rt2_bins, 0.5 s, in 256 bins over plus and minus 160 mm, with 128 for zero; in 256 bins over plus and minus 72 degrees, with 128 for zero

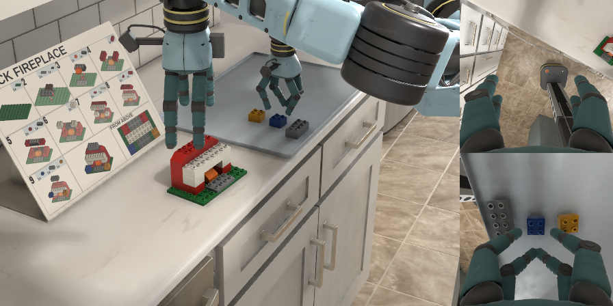R 334 -420 965, 0 0 -100, 88 -48 0, 41, tips 19 -29 131, 19 29 131, -19 4 130, -19 -5 130. L 452 290 1274, 0 0 -100, 0 -100 0, 112, tips 19 66 131, 19 -66 131, -19 -66 131, -19 66 131. Base. Camera 315 1206 1726, 8 -87 -48, -100 -8 -1

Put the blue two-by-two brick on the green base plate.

0 128 129 121 128 128 128 160 128 128 128 128 128 128 128 128 128 128 128 128 128 128 128 128 128 128 0 128 128 128 128 128 128 128 128 128 128 128 128 128 128 128
